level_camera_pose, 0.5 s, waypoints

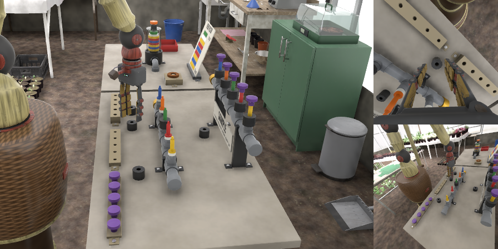R -170 632 1292, -2 100 0, -78 -1 62, 52. Camera 697, 2 46 89, 100 -4 0
R458658573498600500422499562052

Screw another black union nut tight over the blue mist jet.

R457666574499600500419499559052
